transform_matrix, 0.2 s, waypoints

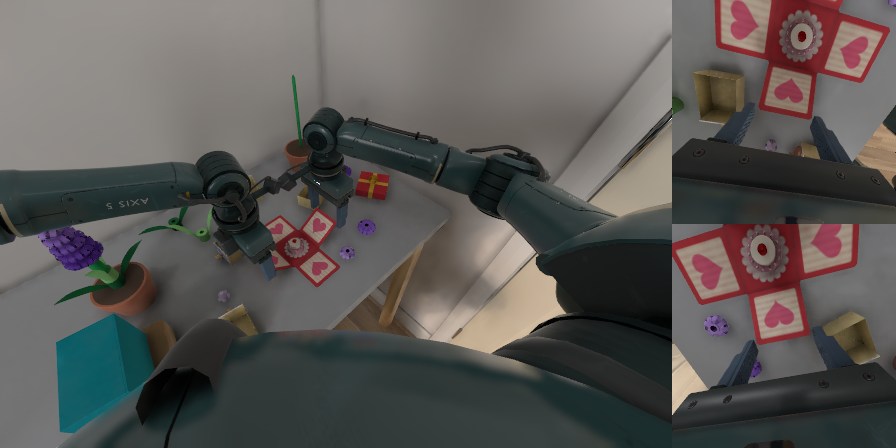R 505 -176 804, 0 0 -100, 92 39 0, 76. L 432 2 813, 1 -1 -100, -93 -38 0, 76. Base. Camera 101 -29 1272, 60 -25 -77, -38 -92 0
right matrix: -0.387 0.922 0.002 0.505 0.922 0.387 -0.004 -0.176 -0.005 0.001 -1.000 0.804; gripper: 0.076
left matrix: 0.379 -0.925 0.008 0.432 -0.925 -0.379 -0.006 0.002 0.009 -0.005 -1.000 0.813; gripper: 0.076
base: 0.000 0.000 0.000

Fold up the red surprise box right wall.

right gripper: 0.073
left gripper: 0.073
